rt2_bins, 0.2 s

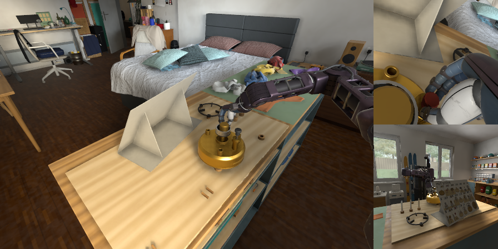R 421 -436 135, 14 11 -98, 62 -79 0, 14, tips 13 25 104, 20 52 105, 6 52 105, -8 35 47, -18 35 42. Base. Camera 418 204 573, 20 -79 -58, -97 -24 -1

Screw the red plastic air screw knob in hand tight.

0 128 128 128 128 128 128 192 128 123 128 128 132 128 128 132 128 128 128 128 128 128 128 128 128 128
